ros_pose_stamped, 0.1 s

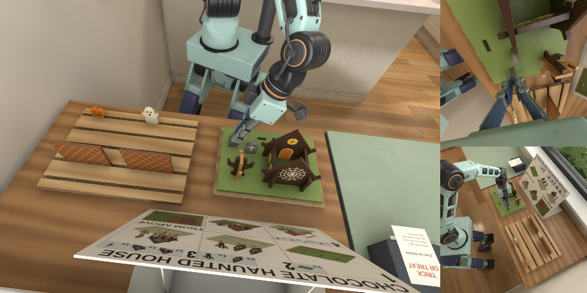R 389 240 60, 10 -30 -95, 93 36 -2, 7. Camera 772 340 545, -54 -21 -81, -45 89 7
pose: {position: {x: 0.3885, y: 0.2403, z: 0.0600}, orientation: {x: 0.559, y: 0.814, z: -0.096, w: 0.125}}
gripper: {position: 0.0069}

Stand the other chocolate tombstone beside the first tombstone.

pose: {position: {x: 0.3885, y: 0.2404, z: 0.0565}, orientation: {x: 0.560, y: 0.814, z: -0.097, w: 0.125}}
gripper: {position: 0.0001}
